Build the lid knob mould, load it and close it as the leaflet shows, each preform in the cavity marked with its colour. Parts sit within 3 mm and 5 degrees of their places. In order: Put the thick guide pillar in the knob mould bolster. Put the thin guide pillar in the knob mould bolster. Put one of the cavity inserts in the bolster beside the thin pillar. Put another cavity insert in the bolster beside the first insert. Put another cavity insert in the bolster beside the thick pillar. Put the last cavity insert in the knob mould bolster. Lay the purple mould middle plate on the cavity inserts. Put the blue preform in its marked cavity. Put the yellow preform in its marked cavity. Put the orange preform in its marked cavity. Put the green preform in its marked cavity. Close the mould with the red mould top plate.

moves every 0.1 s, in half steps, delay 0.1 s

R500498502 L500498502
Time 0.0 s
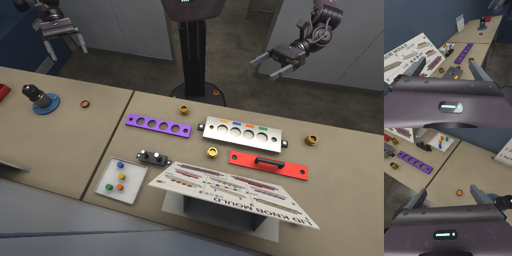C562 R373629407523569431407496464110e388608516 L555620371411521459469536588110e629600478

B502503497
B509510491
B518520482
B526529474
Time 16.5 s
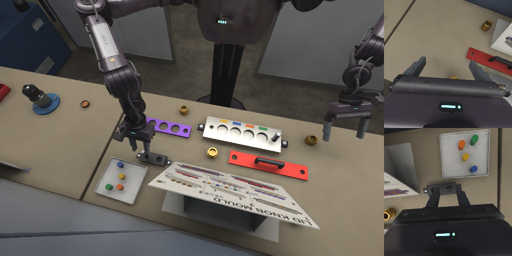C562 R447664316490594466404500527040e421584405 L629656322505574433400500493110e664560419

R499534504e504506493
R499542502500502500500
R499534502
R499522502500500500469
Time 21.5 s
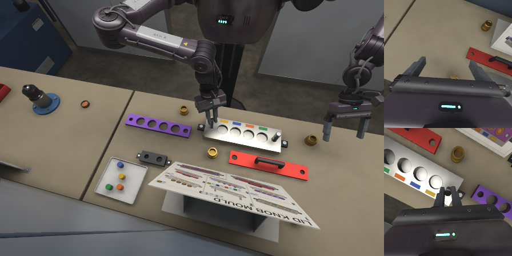C562 R516668349511594467405500468015e438585386 L629656322505574433400500493110e664560419

R499516502
R499510502
R499504502
hold
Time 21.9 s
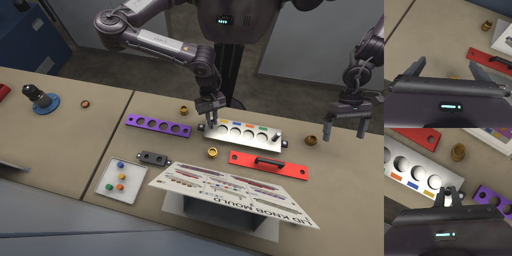C562 R516672349511594467405500468015e438587386 L629656322505574433400500493110e664560419

hold
R499500502500500500513
hold
hold
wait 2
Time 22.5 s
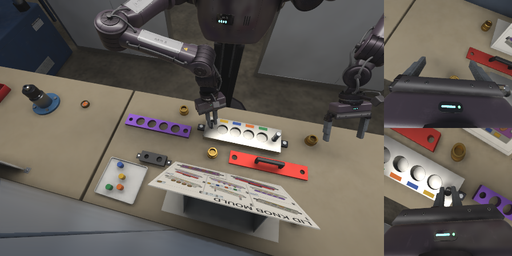C562 R516672349511594467405500468024e438587386 L629656322505574433400500493110e664560419

hold
R499492502
R499482502
R493470506
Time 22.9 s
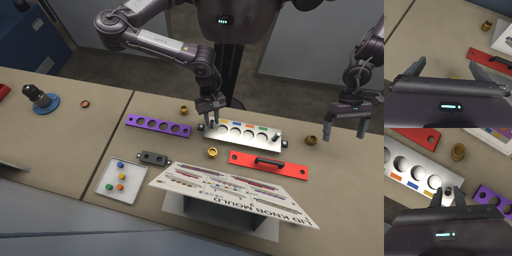C562 R516671349511594467405500468028e438587386 L629656322505574433400500493110e664560419

R483460515500504500500
R464468530500510500534
R440492547498516501500
R424508559500520500500
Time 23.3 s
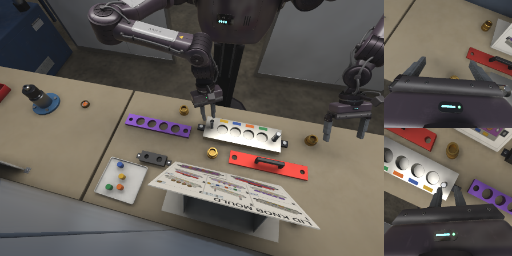C562 R511665353509594466404500473028e435584389 L629656322505574433400500493110e664560419

R422516564502522499500e445506560
R425518563504520501500e451502558
R431520559509518502500
R441524551511516501500
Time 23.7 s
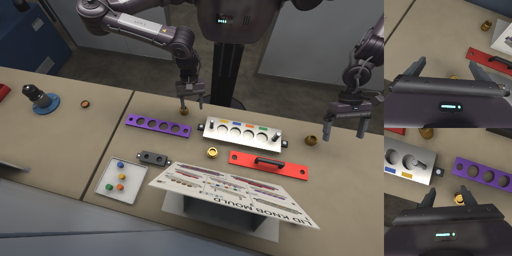C562 R494668367504594468401500488062e422585402 L629656322505574433400500493110e664560419

R454526539508514500500
R470524526504508501500
R485518514502504501500
R493512506
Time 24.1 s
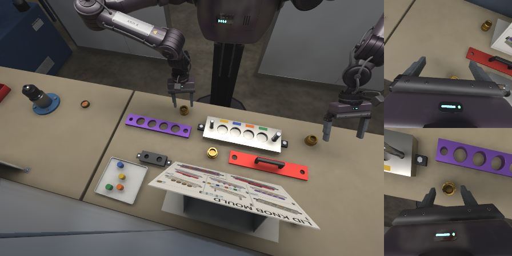C562 R485674374501596472400500497062e416587412 L629656322505574433400500493110e664560419

hold
hold
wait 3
R501500502
hold
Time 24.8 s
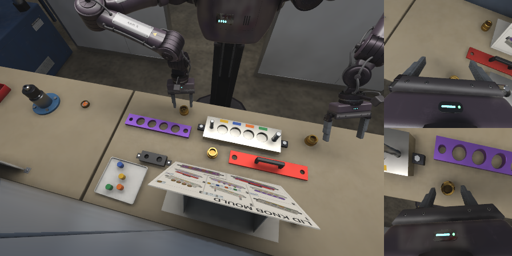C562 R485675374501596473400500497062e416588413 L629656322505574433400500493110e664560419

R501498502
hold
hold
R499508504
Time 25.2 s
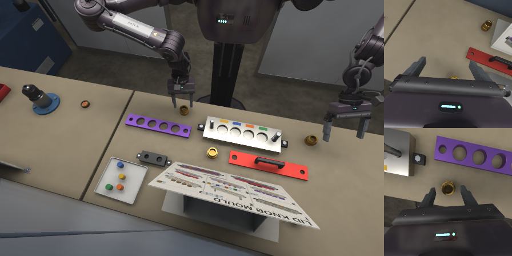C562 R485675374500596473400500497062e416588412 L629656322505574433400500493110e664560419

R499516504499502498500
R497524503
R499530504
R499526504
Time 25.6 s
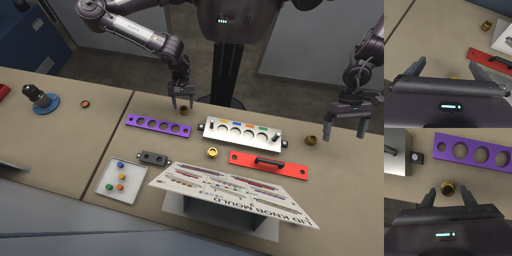C562 R485679374501596473400500498062e416590413 L629656322505574433400500493110e664560419

R499516502498500501468
R500506500
R501502502500500500500
hold
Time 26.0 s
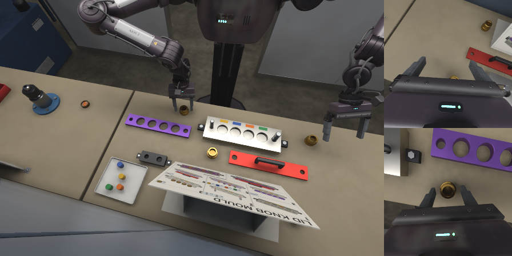C562 R485682374501596472400500498062e416592413 L629656322505574433400500493110e664560419

R499500502
R499500502
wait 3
R499488502500500500490
R499474502500498500500
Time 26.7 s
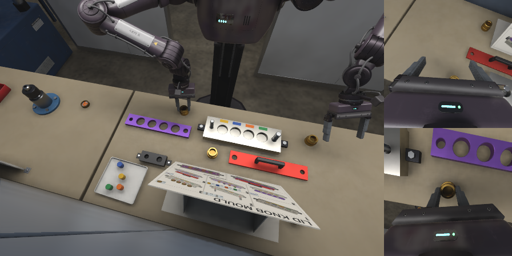C562 R485682374501596472400500498037e416592413 L629656322505574433400500493110e664560419

R502448499500494500500
R506424498498492501500e499460498
R513410493496488499500e501450496
R525408485496482499500e508438490
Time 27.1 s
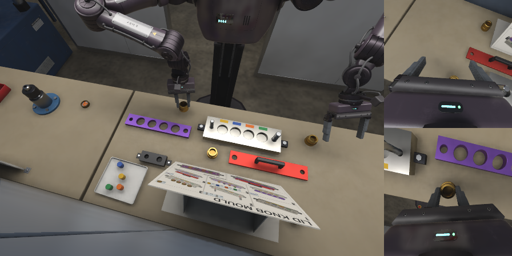C562 R485672374502596472400500495037e416587413 L629656322505574433400500493110e664560419

R542422472494476500500e521444470
R560442460491472498500e532464455
R574468450491468498500e539482442
R579488446493466498500e546492438
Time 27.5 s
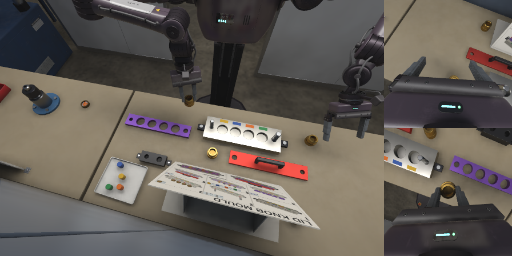C562 R494655368508595468403500477037e420576407 L629656322505574433400500493110e664560419

R581496448498466499500e552496437
R581498452502466499500e560498437
R579504453505466503500e564498438
R573514456507468504500e569504441
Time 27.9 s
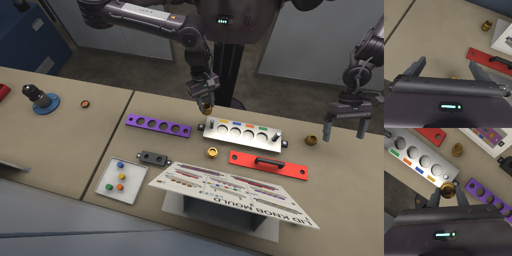C562 R515655354517594472414500450037e436574389 L629656322505574433400500493110e664560419

R557538465505472505500
R541558475502478501500e545542466
R522560488500486500500
R506552498500490500500
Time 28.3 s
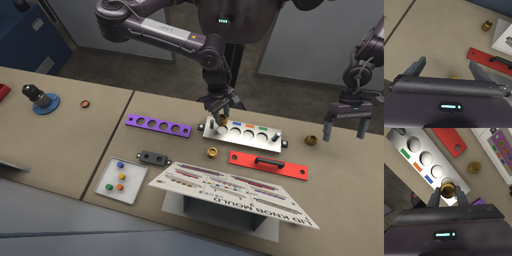C562 R527663347518596479424500435037e445579382 L630656322505574433400500493110e664560419

R499536502
R499520502500498500500
R499506502
hold
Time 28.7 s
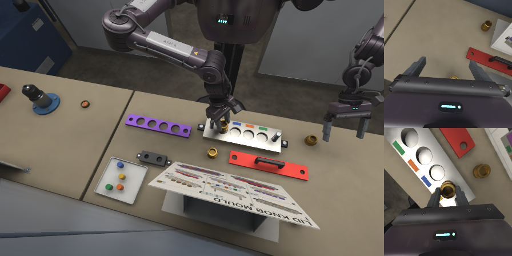C562 R528672346519596480428500431037e447584381 L629656322505574433400500493110e664560419

hold
hold
hold
hold
R499504502
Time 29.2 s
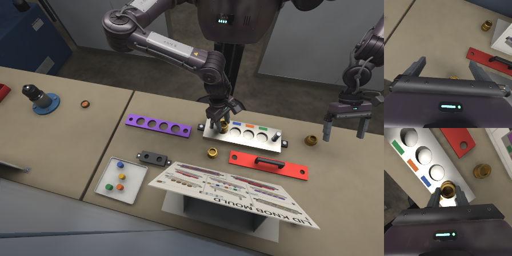C562 R528672346519596480428500431037e447584381 L629656322505574433400500493110e664560419

R499510502
R497512503499498498500
R497512503
R499514504
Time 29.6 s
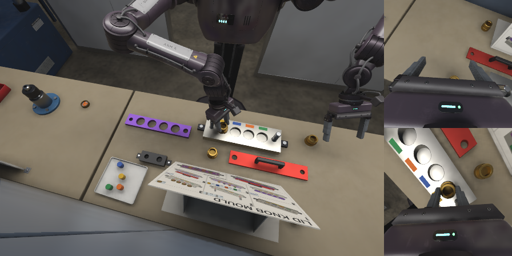C562 R527675346520596480428500430037e446585381 L629656322505574433400500493110e664560419

R499514502
R499512502
R499510502
hold
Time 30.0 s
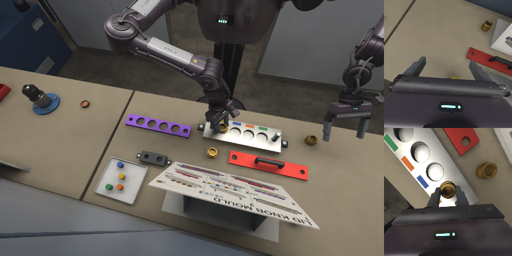C562 R528678346520596480428500430037e446587381 L629656322505574433400500493110e664560419

hold
hold
R499500502500500500510
R499500502500500500508
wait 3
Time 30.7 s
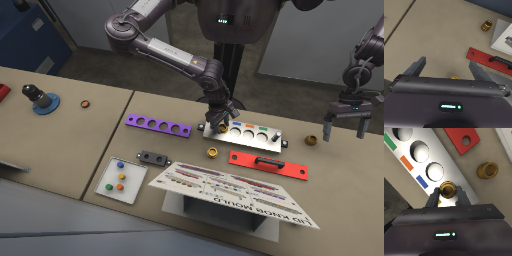C562 R528679346520596480428500430047e447588381 L629656322505574433400500493110e664560419

R499498502
R499492502
R499482502
R495474495498506501500
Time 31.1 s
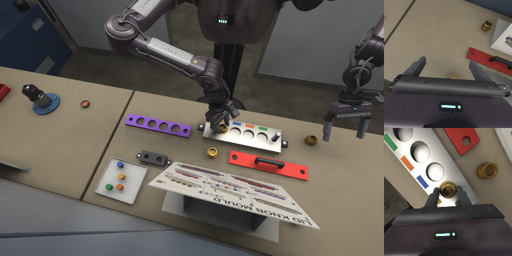C562 R528678346520596480428501430045e447588381 L629656322505574433400500493110e664560419

R489468482498512499500
R483470467498520499517
R475480453498528499500
R473492445497532497500
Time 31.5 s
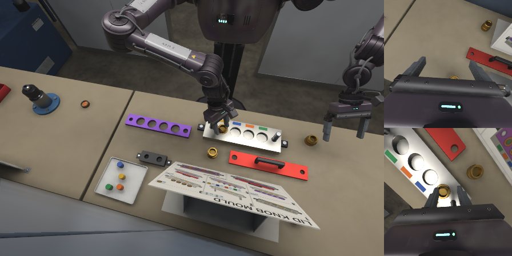C562 R525672341518596477420500439045e446585381 L629656322505574433400500493110e664560419

R473498443495534497500
R471500445495532497500
R472500449495528497500
R477504459496524499500
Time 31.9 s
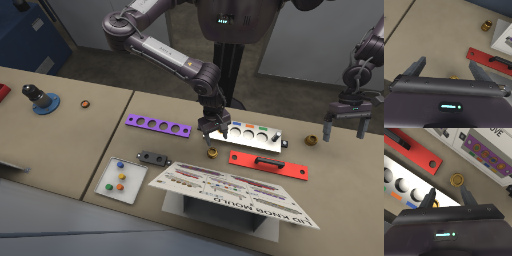C562 R519672328513595470408501461062e446586381 L629656322505574433400500493110e664560419

R483508467498520499500
R488510478498516501500e512504491
R493510487498510501500e511502493
R495506495e505500497
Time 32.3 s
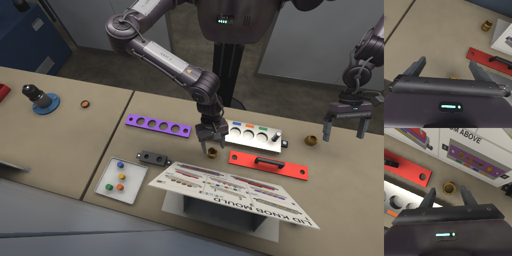C562 R516674321509594467403500474062e448587380 L629656322505574433400500493110e664560419

hold
hold
hold
hold
R499506504
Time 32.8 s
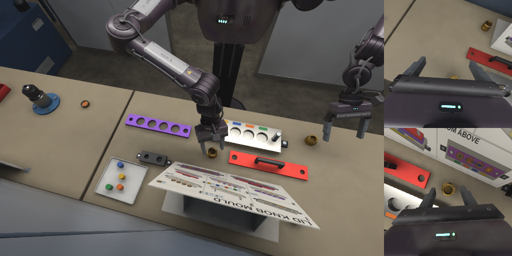C562 R516675320509594467403500475062e448587380 L629656322505574433400500493110e664560419

R500514506500502500500
R499524504
R497530503
R497524503
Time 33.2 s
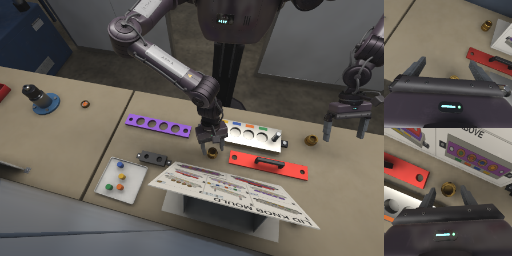C562 R516679321509594467403500476062e449589380 L629656322505574433400500493110e664560419

R499514502500500500468
R499508502
hold
R499500502
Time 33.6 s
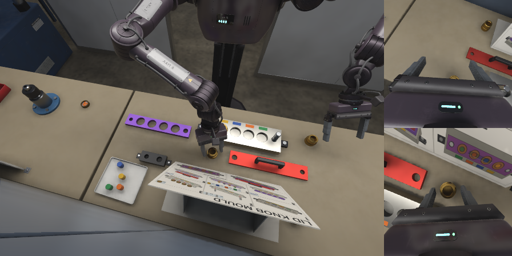C562 R516682321508594467403500476060e449591379 L629656322505574433400500493110e664560419

hold
hold
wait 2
R499488502500500500490
R499476502
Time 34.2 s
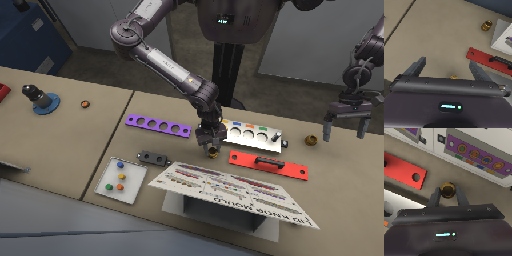C562 R515682321508594467403500476038e449591379 L629656322505574433400500493110e664560419

R505454505498496499500
R514436515498492499500
R531432531496490499500
R549440545496486499500
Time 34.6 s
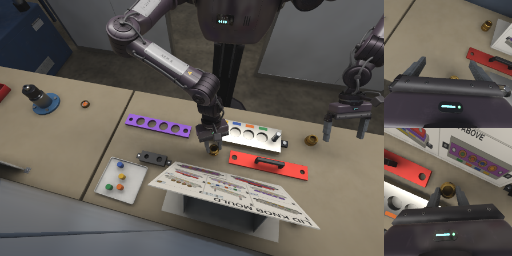C562 R517674322510594467404500473038e448587380 L629656321505574433400500493110e664560419

R562464556498482499500
R569484560498482499500
R565502560502484501500
R557512553505484503500
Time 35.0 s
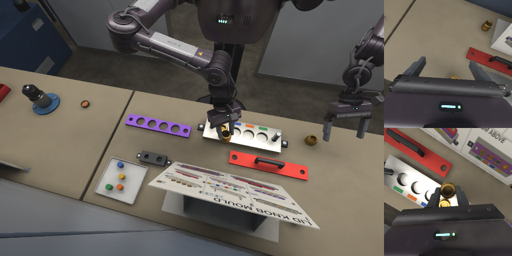C562 R530665333515593465408500461038e451584378 L629656322505574433400500493110e664560419

R544520542502488501500
R528524530502492499500
R513522517
R502514508500498500500
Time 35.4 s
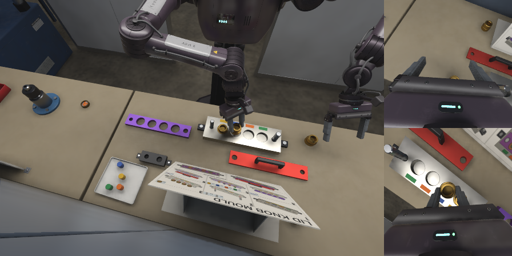C562 R541670342516594470412500453038e459586375 L629656322505574433400500493110e664560419

R499506504500498500500
hold
hold
hold
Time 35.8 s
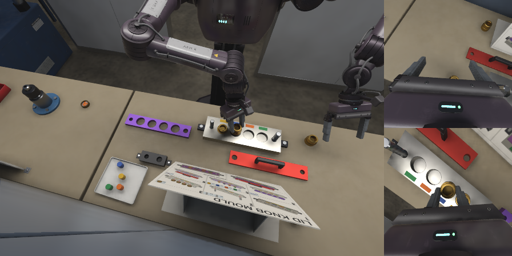C562 R541673343517594470412500452038e459588375 L629656322505574433400500493110e664560419

R499502502
R497508503
R497510503498498499500e501500502
R498512501
R499514502500500500500
